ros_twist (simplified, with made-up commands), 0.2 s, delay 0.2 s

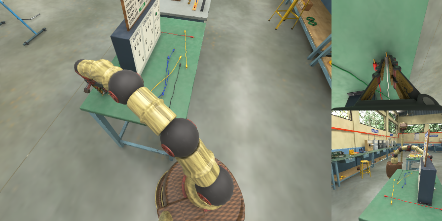R 770 402 23, 26 -3 -96, 52 85 12, 12. Base. Head -17 58. Camera 46 177 786, 50 -16 -85, -29 -96 1

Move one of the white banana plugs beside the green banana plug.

twist: {linear: {x: -0.012, y: 0.003, z: 0.086}, angular: {x: 0.01, y: 0.00, z: 0.10}}
gripper: {position: 0.006}
cmd_vel: {linear: {x: 0.000, y: 0.000}, angular: {z: 0.00}}
head: {pan: 0.00, tilt: 0.00}
